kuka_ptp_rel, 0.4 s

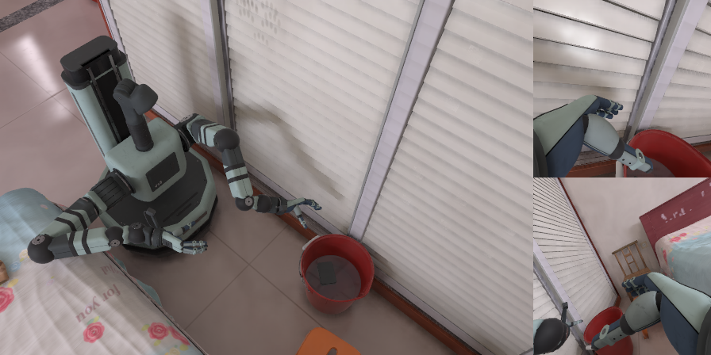R joints 144 74 50 140 9 26 8, 470 -118 542, 35 92 -17, 93 -33 15, 81, tips 13 -10 103, 18 89 104, 3 90 105, -11 90 102. L joints 127 -5 24 80 68 8 104, 671 251 409, 87 11 -49, 13 -99 1, 81, tips 12 11 103, 18 -87 105, 3 -90 105, -10 -90 102. Torso joints 55. Camera 1092 -464 1828, -39 42 -82, 74 67 0

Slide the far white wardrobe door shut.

END
